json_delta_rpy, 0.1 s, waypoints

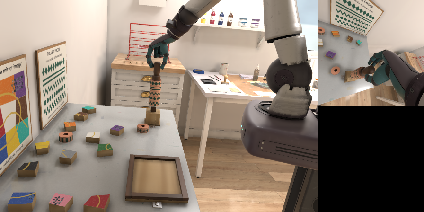R 522 -226 262, -2 0 -100, 98 -18 -2, 33, tips 15 23 124, 24 71 125, 6 71 125, -10 41 66, -22 39 60. Base. Camera 191 792 453, 27 -91 -33, -94 -32 9

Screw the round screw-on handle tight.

{"arm": {"position": {"x": 2.2, "y": -0.4, "z": 2.8}, "rotation": {"roll": 0.5, "pitch": -1.2, "yaw": 44.1}, "thumb": {"thumb_x": 0.1, "thumb_y": -0.6, "thumb_z": 0.1}, "index": {"index_x": 0.0, "index_y": 0.4, "index_z": 0.0}, "middle": {"middle_x": 0.0, "middle_y": -0.1, "middle_z": 0.0}, "ring": {"ring_x": 0.0, "ring_y": 0.0, "ring_z": -0.4}, "little": {"little_x": 0.7, "little_y": 0.1, "little_z": -0.6}}, "base": {"forward": 0.0, "left": -0.6, "turn_left": 0.0}}
